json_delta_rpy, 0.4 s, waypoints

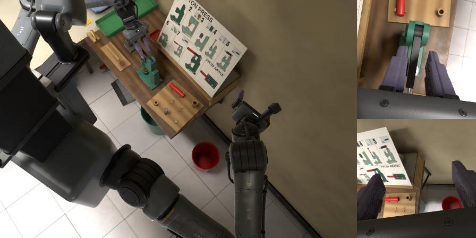R 443 -393 488, 80 13 -59, -4 -96 -26, 94. L 557 140 230, -15 -48 -87, -96 29 0, 28. Base. Camera -13 -372 1310, 32 17 -93, 54 -84 3

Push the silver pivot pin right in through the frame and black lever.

{"right": {"position": {"x": -0.1, "y": -0.1, "z": 0.0}}, "left": {"position": {"x": -38.4, "y": -31.7, "z": 22.5}, "rotation": {"roll": 5.8, "pitch": -1.7, "yaw": 0.6}, "grip": 0.44}, "base": {"forward": -0.1, "left": -0.2, "turn_left": 0.0}}
